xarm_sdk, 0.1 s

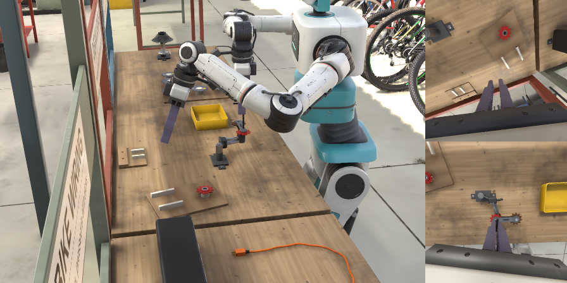R 326 147 154, 0 0 -100, 2 -100 0, 4. L 548 382 164, 33 10 -94, 0 99 10, 16. Base. Camera 346 1775 799, 4 -91 -42, -100 -4 -2
right.set_servo_cartesian([326.3, 147.4, 154.0, 179.9, -0.2, 0.9])
right.set_gripper_position(28)
left.set_servo_cartesian([547.7, 381.6, 164.3, 173.9, 19.2, 178.2])
left.set_gripper_position(107)
base.move(0.0, 0.0, 0.0)

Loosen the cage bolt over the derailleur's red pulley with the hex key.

right.set_servo_cartesian([324.9, 150.1, 153.0, 179.9, -0.2, 29.0])
right.set_gripper_position(3)
left.set_servo_cartesian([547.7, 381.7, 164.0, 173.9, 19.2, 178.2])
